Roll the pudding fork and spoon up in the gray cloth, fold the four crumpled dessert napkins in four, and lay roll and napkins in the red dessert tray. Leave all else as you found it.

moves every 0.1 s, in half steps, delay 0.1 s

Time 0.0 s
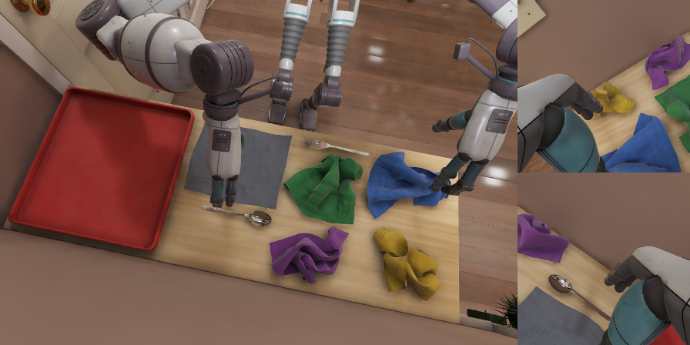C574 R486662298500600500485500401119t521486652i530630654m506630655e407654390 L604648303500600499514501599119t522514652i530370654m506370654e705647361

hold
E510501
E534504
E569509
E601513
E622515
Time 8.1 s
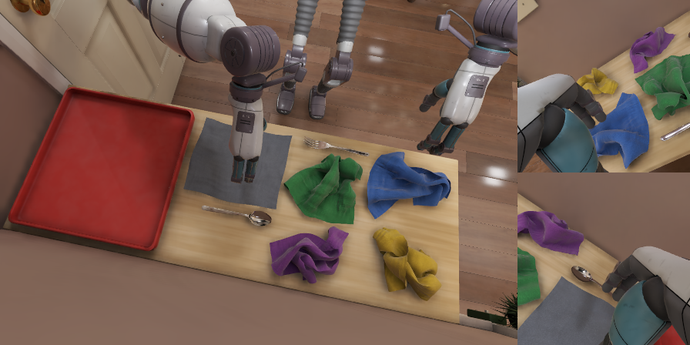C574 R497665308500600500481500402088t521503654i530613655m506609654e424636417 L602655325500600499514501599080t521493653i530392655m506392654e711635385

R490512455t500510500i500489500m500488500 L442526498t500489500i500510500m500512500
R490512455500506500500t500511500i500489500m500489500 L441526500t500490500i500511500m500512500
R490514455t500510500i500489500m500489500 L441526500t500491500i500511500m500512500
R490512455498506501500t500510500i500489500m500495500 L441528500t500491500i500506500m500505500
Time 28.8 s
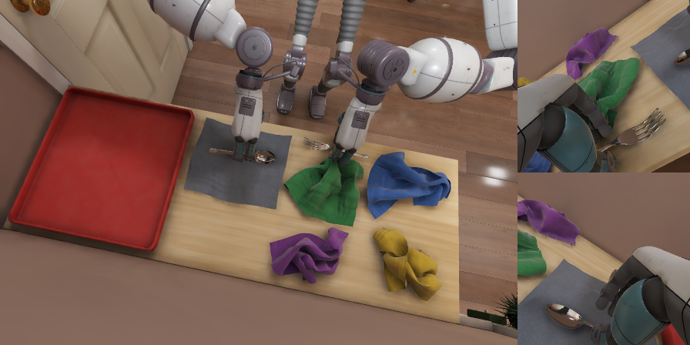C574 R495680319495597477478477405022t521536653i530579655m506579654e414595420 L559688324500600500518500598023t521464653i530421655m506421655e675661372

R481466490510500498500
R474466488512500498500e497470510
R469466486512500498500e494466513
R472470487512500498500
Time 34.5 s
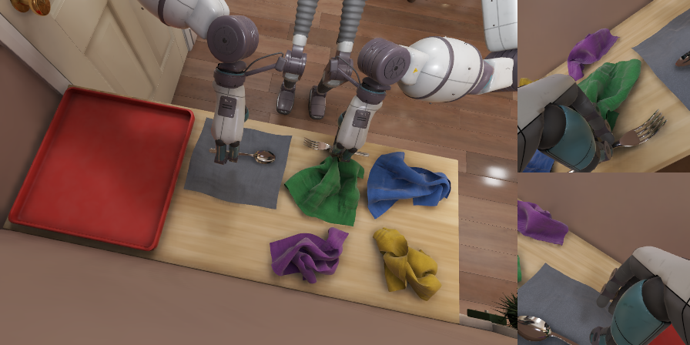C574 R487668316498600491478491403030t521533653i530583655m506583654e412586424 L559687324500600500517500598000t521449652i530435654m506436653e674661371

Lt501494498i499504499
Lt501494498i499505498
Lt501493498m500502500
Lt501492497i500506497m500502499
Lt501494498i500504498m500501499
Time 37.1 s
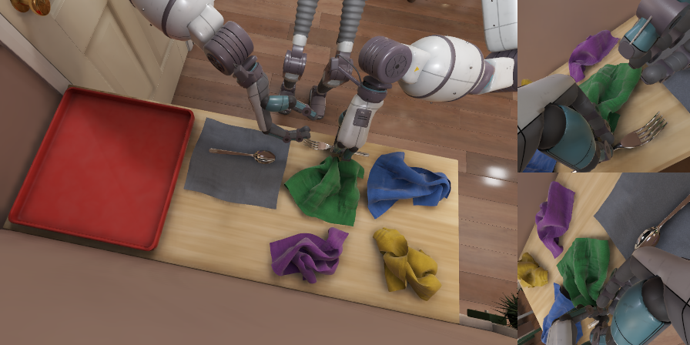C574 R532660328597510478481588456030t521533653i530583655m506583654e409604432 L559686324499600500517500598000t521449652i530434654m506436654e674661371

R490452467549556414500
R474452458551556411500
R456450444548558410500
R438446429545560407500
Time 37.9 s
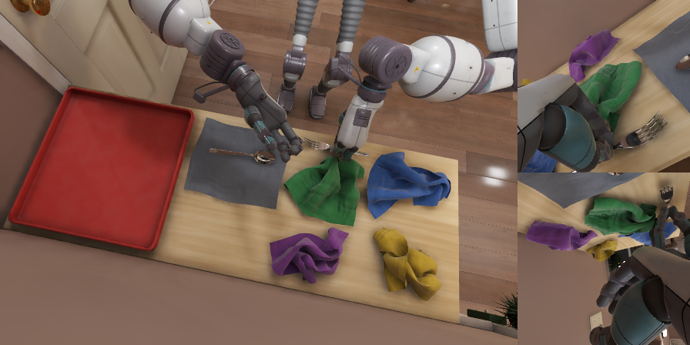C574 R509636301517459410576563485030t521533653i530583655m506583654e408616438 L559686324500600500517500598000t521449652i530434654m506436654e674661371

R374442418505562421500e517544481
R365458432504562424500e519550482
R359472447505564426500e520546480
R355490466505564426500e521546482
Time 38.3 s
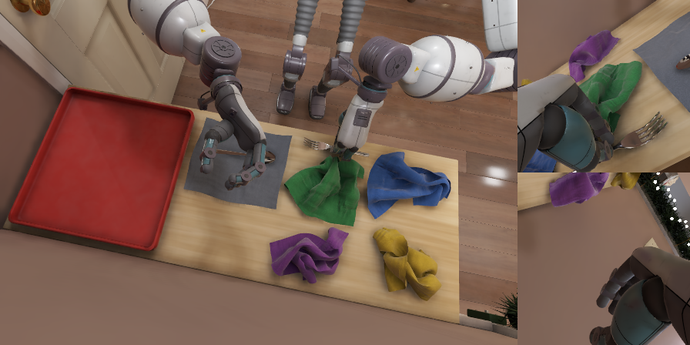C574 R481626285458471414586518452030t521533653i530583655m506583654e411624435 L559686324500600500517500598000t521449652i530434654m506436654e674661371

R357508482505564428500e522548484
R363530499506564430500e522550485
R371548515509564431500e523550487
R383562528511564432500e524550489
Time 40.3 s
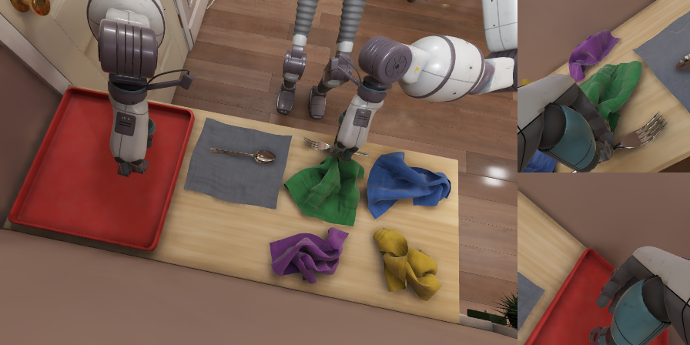C574 R436659308485598509478505403030t521533653i530583655m506583654e422646432 L559686324500600500517500598000t521449652i530434654m506436654e674661371

R519468489491492482500e494488502
R516470490493494486500e496490499
R512476493493494488500e496492501
R511482494495496491500e496494501
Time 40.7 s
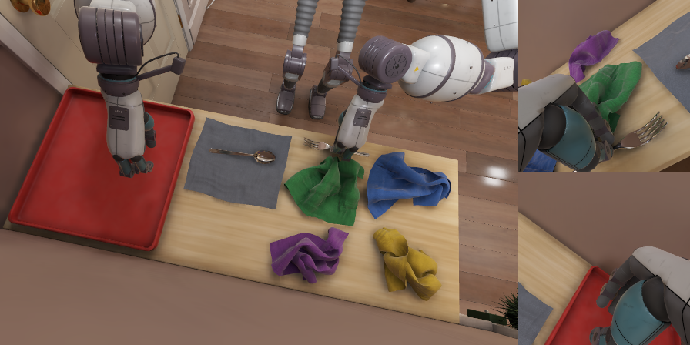C574 R441653305496600502484501401030t521533653i530583655m506583654e420644432 L559686324500600500517500598000t521449652i530434654m506436654e674661371

R507486495495496493500
R506492498
hold
R502498499
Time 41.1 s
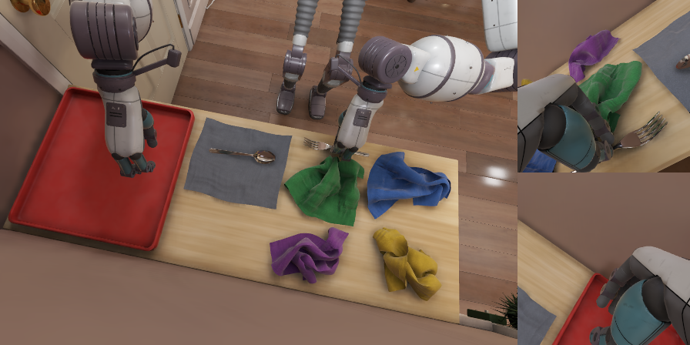C574 R442651305499600500486500401030t521533653i530583655m506583654e420643432 L559686324500600500517500598000t521449652i530434654m506436654e674661371

hold
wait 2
L501490502
L502480506t500505500i500496500m500494501
L503468508t500513501i500486501m500485501
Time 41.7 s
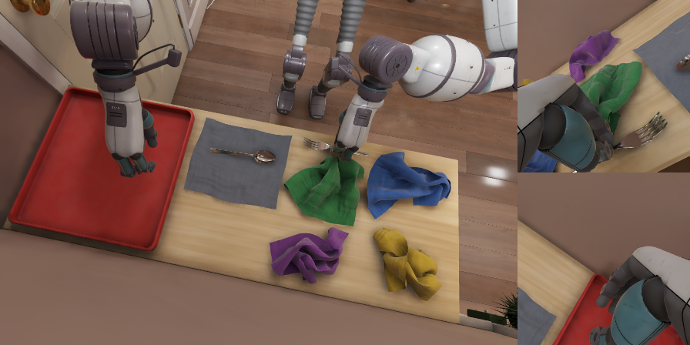C574 R442650305499600500486500401030t521533653i530583655m506583654e420643432 L559684324500600500517500598000t521450652i530434654m506436654e674661371

L503466509t500517501i500485501m500485500
L505468507i500487500m500486500
L503474508
L501484504
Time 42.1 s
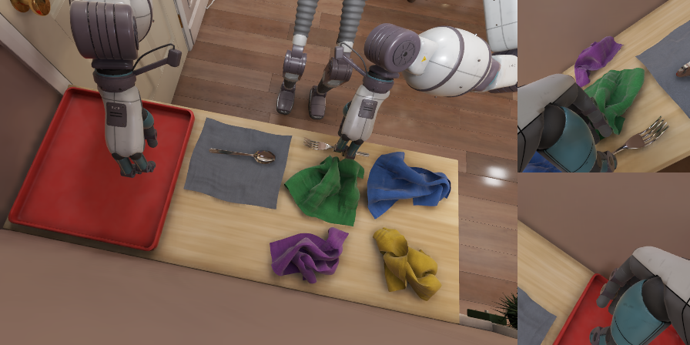C574 R442650305499600500486500401030t521533653i530583655m506583654e420643432 L560678326499600500517500598026t521466653i530419655m506419654e674659369

L501494502
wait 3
Lt500502500i499497501
Lt500511502i498486503m500508495
Lt500527502i496470502m501523473
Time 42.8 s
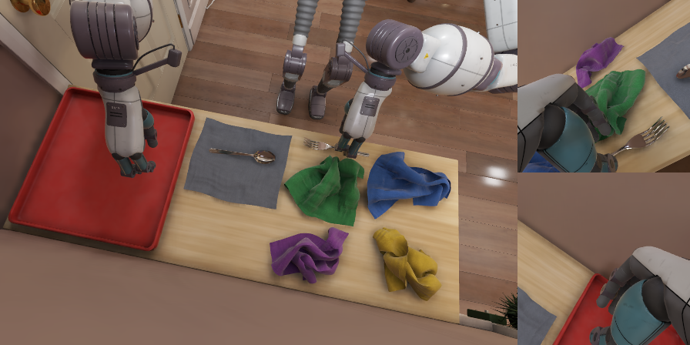C574 R442650305499600500486500401030t521533653i530583655m506583654e420643432 L560677326500600500517500598030t521467653i530417655m506417654e674658369

Lt501536500i494464499m502526454
Lt501535497i494468496m502517451
Lt501524496i496481496m501507465
Lm501501485
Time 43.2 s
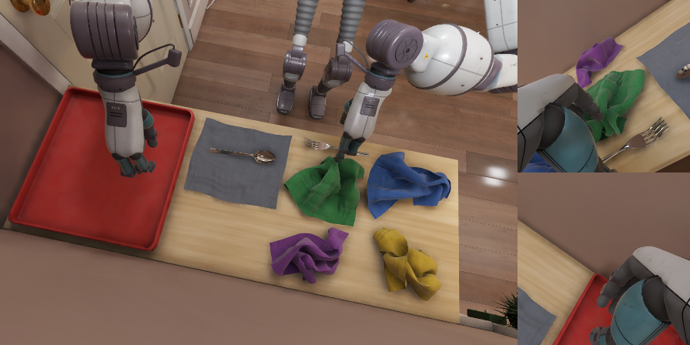C574 R442650305499600500486500401030t521533653i530583655m506583654e420643432 L560677326500600500517500598070t522501655i524379655m508444611e674658369

Lt500505499i499497499m500501493
hold
hold
hold
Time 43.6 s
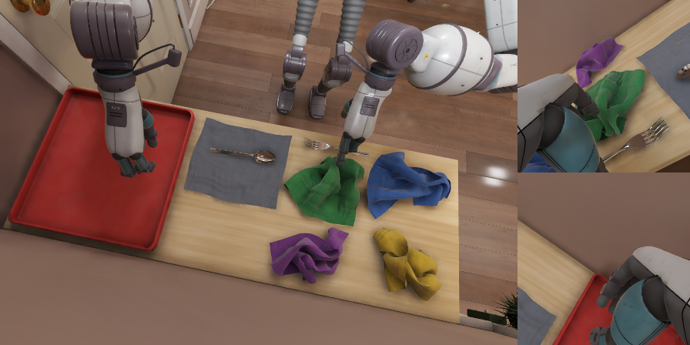C574 R442650305499600500486500401030t521533653i530583655m506583654e420643432 L560677326500600500517500598086t522514652i522371653m508445594e674658369

Lt500496501i500503501
Lt500492502i500507502
Lt500489502i500510502
Lt500488501i500510501
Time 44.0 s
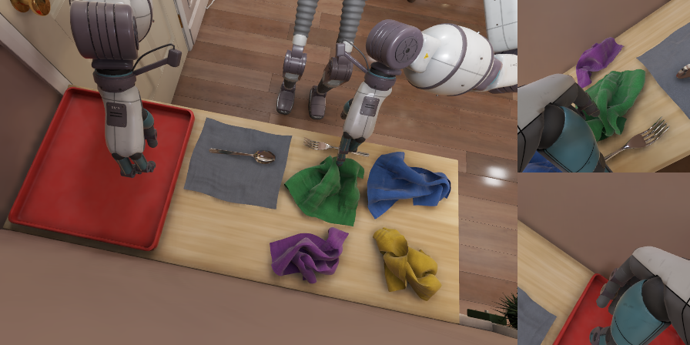C574 R442650305499600500486500401030t521533653i530583655m506583654e420643432 L560677326500600500517500598079t522509653i522375654m508445593e674658369

Lt500491500i500510500
Li500510500
Li500510500
Lt499499498i499510497
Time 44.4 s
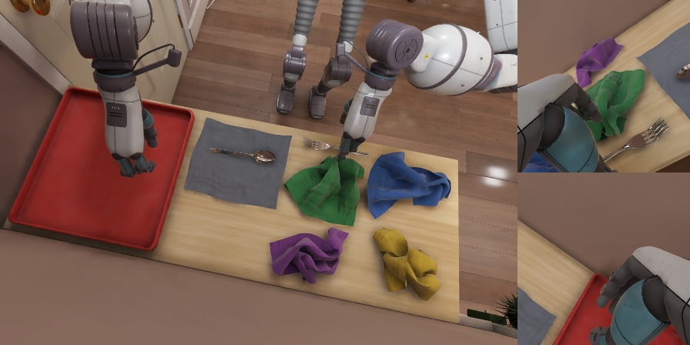C574 R442650305499600500486500401030t521533653i530583655m506583654e420643432 L560677326500600500517500598060t522497655i522389655m508445593e674658369

Lt499496499i500511491
Lt499492500i501510487
Lt500491499i503509484
Lt501490493i503509488
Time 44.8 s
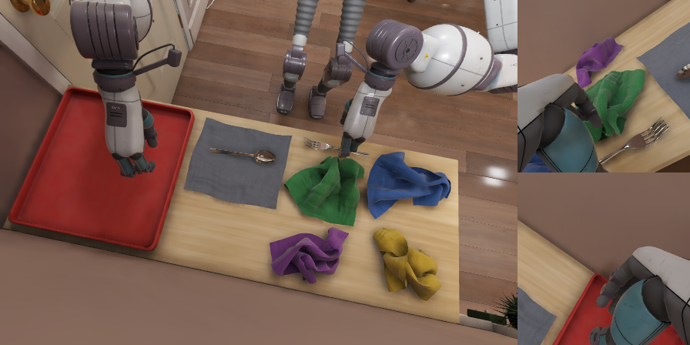C574 R442650305499600500486500401030t521533653i530583655m506583654e420643432 L560677326500600500517500598046t521491653i523405642m508445593e674658369

Lt502489486i502509493
Lt502489481i501510498
Lt501491486i501510500
Lt501491492i501505500
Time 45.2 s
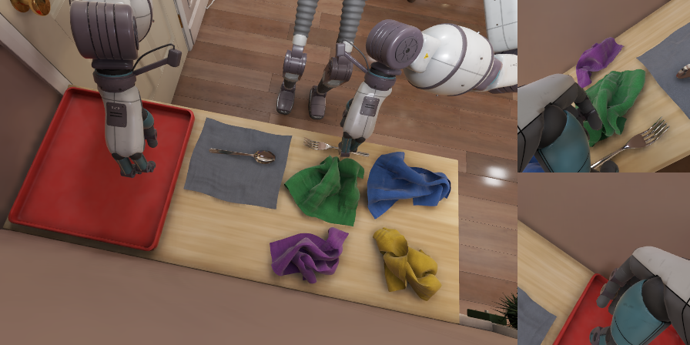C574 R442650305499600500486500401030t521533653i530583655m506583654e420643432 L560677326500600500517500598028t524478638i525415635m508445593e674658369

Lt500490498i500505500
Lt500491499i500504500
Lt500494500
Lt500494500
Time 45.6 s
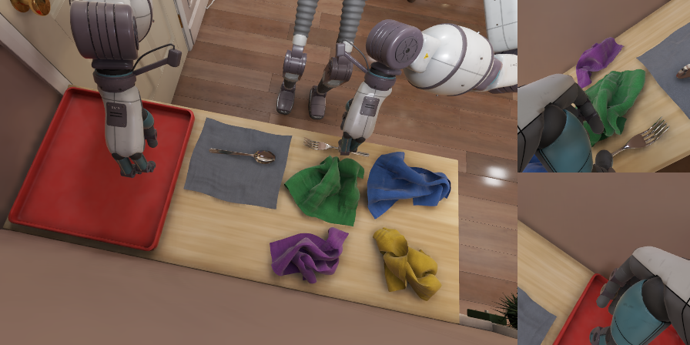C574 R442650305499600500486500401030t521533653i530583655m506583654e420643432 L560677326500600500517500598014t524467633i526421635m508445593e674658369

Lt500498500
Lt500498500
Lt500498500
Lt500500499i500502499
Lt501500500i500499500
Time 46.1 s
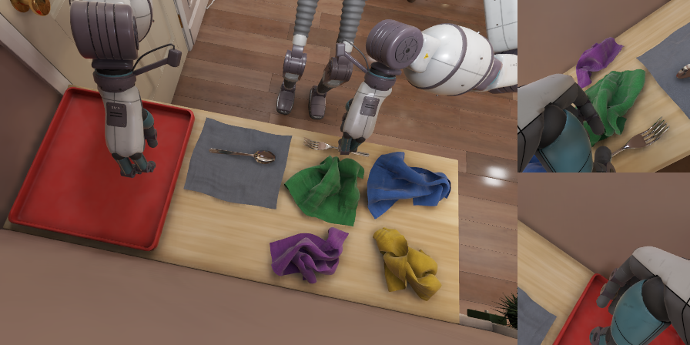C574 R442650305499600500486500401030t521533653i530583655m506583654e420643432 L560677326500600500517500598008t524463633i526423635m508445593e674658369

Lt500500499i500501500
Lt500497499i500503499m500500498
Lt501494498i501506498m500501496
Lt500499500i500499500m500501500
Lt500501501m500500502
hold
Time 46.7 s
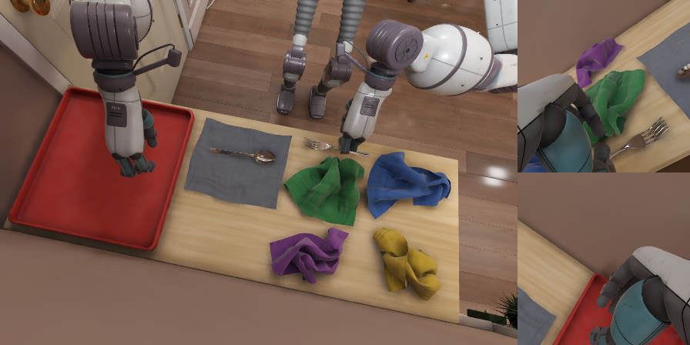C574 R442650305499600500486500401030t521533653i530583655m506583654e420643432 L560677326500600500517500598003t525459632i527426634m508446590e674658369

Lt500501501
hold
hold
L499508498e504496499
L501518497
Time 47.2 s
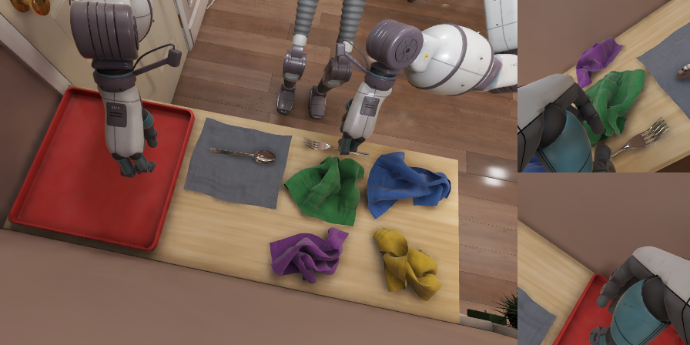C574 R442650305499600500486500401030t521533653i530583655m506583654e420643432 L560677326499600500517500598007t524461633i526422635m508446593e674658369

L502528495
L503534497
L502536495
L502538495500498500500
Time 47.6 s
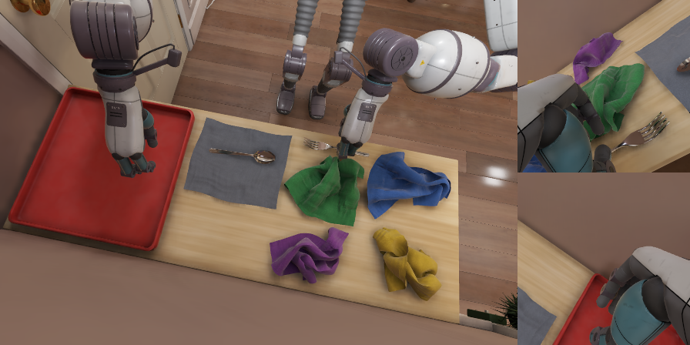C574 R442650305499600500486500401030t521533653i530583655m506583654e420643432 L561683325500600500517500598007t524461633i526422635m508446593e675659370

L502538495
L501536496
L501528496499500498500
L503522497e503502503
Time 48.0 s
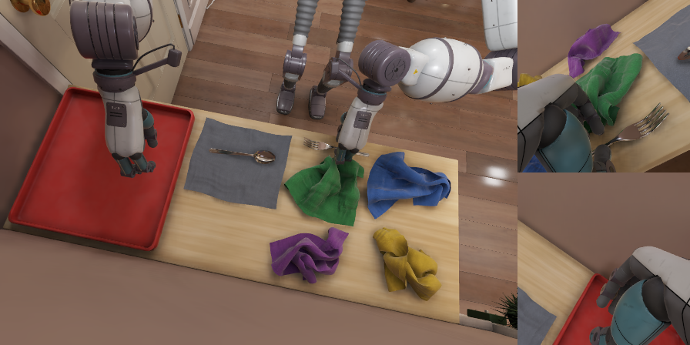C574 R442650305499600500486500401030t521533653i530583655m506583654e420643432 L561690324500600500516500599007t524461633i526422635m508446593e675662373

L502514499500500500500e504498501
hold
hold
hold
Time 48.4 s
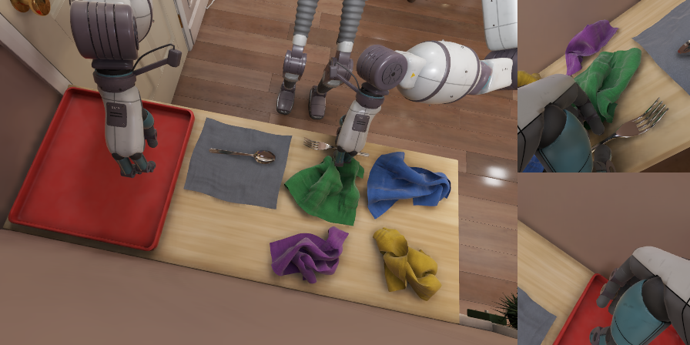C574 R442650305499600500486500401030t521533653i530583655m506583654e420643432 L561692324500600500516500599007t524461633i526422635m508446593e676662373

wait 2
L500502500
L500504500
L500504500
L500504500
hold
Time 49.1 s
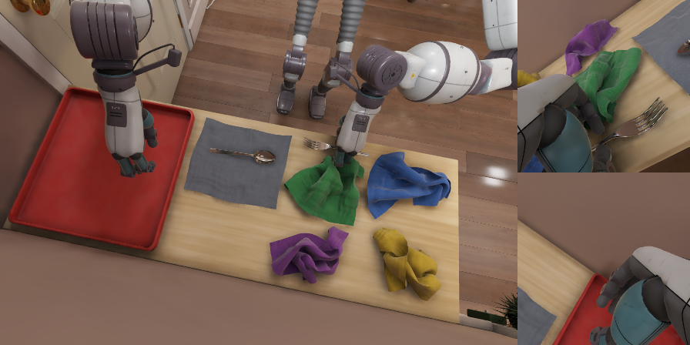C574 R442650305499600500486500401030t521533653i530583655m506583654e420643432 L561693324500600500516500599007t524461633i526422635m508446593e676663373

L500504500
hold
hold
L500502500i500500501
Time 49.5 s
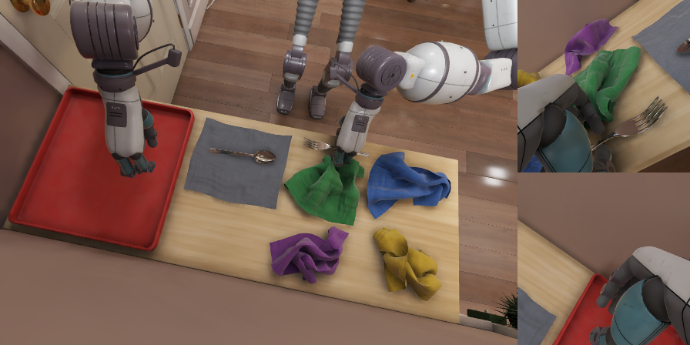C574 R442650305499600500486500401030t521533653i530583655m506583654e420643432 L561693324500600500516500599007t524461633i526422635m508446593e676663374

L500504500
hold
L500502500
L500502500
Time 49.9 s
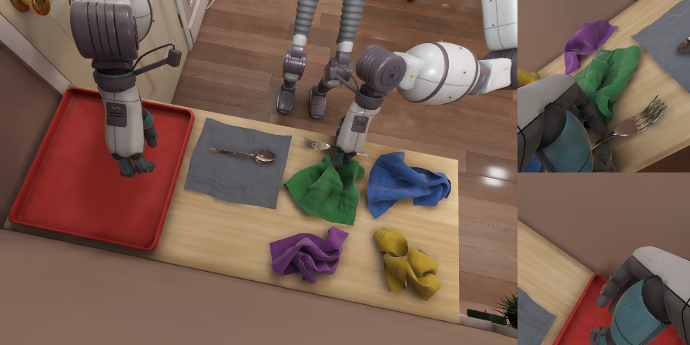C574 R442650305499600500486500401030t521533653i530583655m506583654e420643432 L561694324500600500516500599007t524461633i526422636m508446593e676663374

hold
L500502500
Li499499500
Li499499499
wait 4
L500502500
Li500501501
hold
hold
Lt500498500i500501500
Lt500495500i501505500
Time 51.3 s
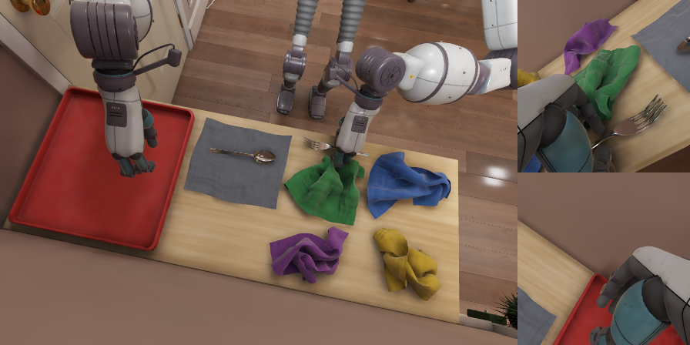C574 R442650305499600500486500401030t521533653i530583655m506583654e420643432 L561694324500600500516500599007t524461633i526422635m508446593e676663374

hold
L500502500t500496500i501505500
Lt500497500i500505500
hold
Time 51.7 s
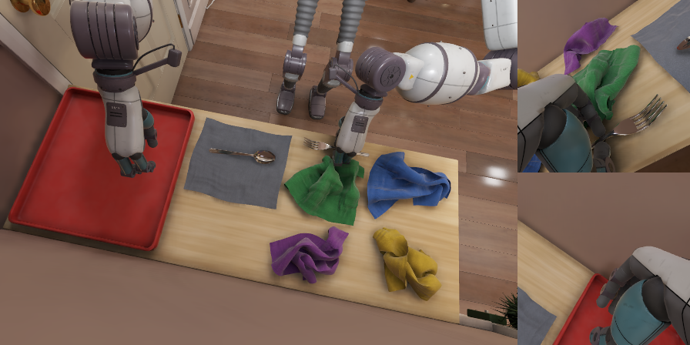C574 R442650305499600500486500401030t521533653i530583655m506583654e420643432 L561694324500600500516500599000t524456633i527428635m508446593e676663374

Lt500497500i500504501
Lt500501499i500500501
L500502500t500498499i500502499m500500498
Lt501496498i501504498m500501496
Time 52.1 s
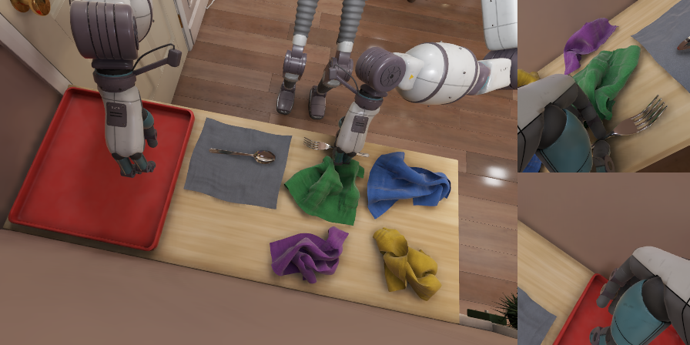C574 R442650305499600500486500401030t521533653i530583655m506583654e420643432 L561694324500600500516500599000t524455634i527430636m508446593e676663374

hold
Lt500497499m500500496
Lt500497499m500500496
L500502500m500500496
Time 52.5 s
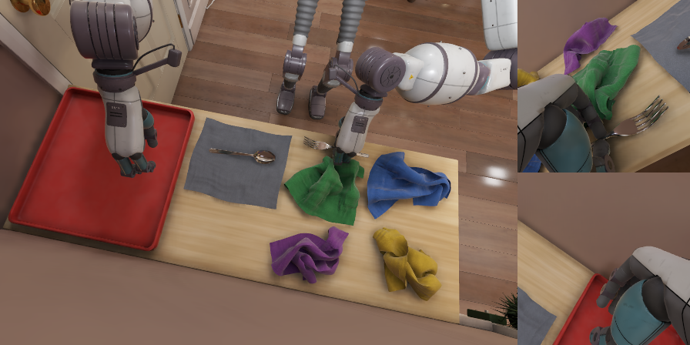C574 R442650305499600500486500401030t521533653i530583655m506583654e420643432 L561694324500600500516500599000t524455633i528431635m508446589e676663374

Lm500500496
hold
Lm500500497
Lm500499497
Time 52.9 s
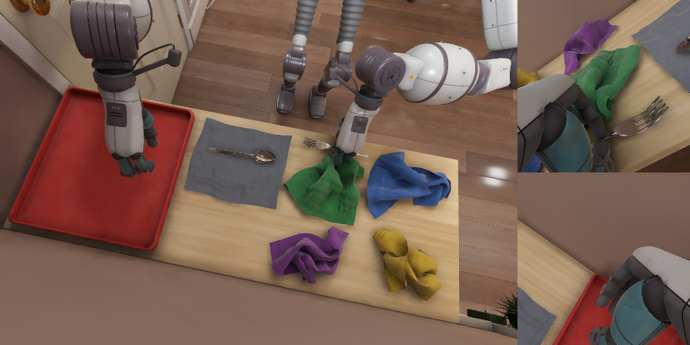C574 R442650305499600500486500401030t521533653i530583655m506583654e420643432 L561694324500600500516500599000t524455633i528431635m508446584e676663374

hold
hold
L500496500
L500490500
L500484500
